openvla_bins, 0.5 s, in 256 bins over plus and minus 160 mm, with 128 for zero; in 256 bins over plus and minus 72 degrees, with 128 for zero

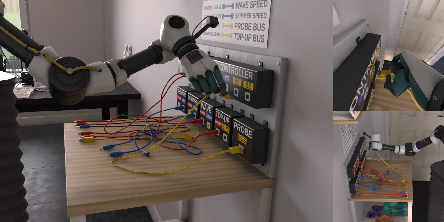R 141 -37 858, 48 85 23, 13 20 -97, 3, tips 15 34 106, 19 59 109, 6 45 63, -10 43 56, -22 42 51. Base. Camera 373, 1 -97 -26

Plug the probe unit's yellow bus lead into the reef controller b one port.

131 123 128 132 122 128 0 128 128 128 128 128 128 128 128 128 128 128 128 128 128 128 128 128 128
